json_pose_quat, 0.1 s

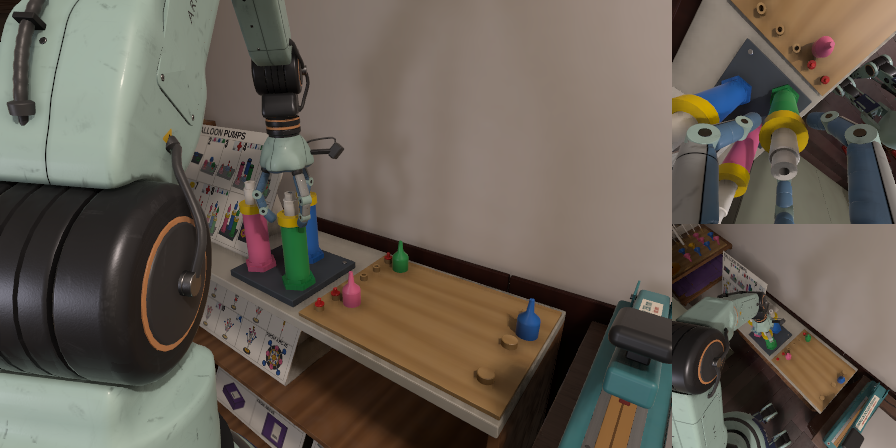R 318 366 167, 0 0 -100, -90 -44 0, 60, tips 0 -38 147, 33 19 147, -33 19 147. Base. Camera -22 -268 448, 52 75 -40, 81 -59 -5
{"arm": {"position": [0.318, 0.366, 0.167], "rotation": [0.003, -0.848, 0.531, 0.000], "gripper": 0.060, "thumb": [0.000, -0.038, 0.147], "index": [0.033, 0.019, 0.147], "middle": [-0.033, 0.019, 0.147]}, "base": [0.000, 0.000, 0.000]}

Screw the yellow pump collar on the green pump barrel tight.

{"arm": {"rotation": [0.003, -0.872, 0.489, 0.001], "gripper": 0.038, "thumb": [0.000, -0.032, 0.147], "index": [0.028, 0.016, 0.147], "middle": [-0.029, 0.017, 0.147]}}
